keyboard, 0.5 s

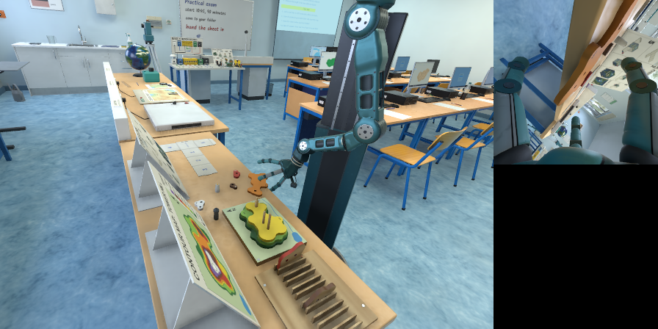R 121 590 956, -89 46 2, -46 -89 1, 148, tips 0 -86 152, 73 42 153, -73 42 153. Base. Camera 1407, 3 49 87, 100 -7 0

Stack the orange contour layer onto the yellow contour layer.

> d9 r13 w8 i8 q13 l7 x8 thumb 0 10 1 index -8 -5 0 middle 8 -4 0
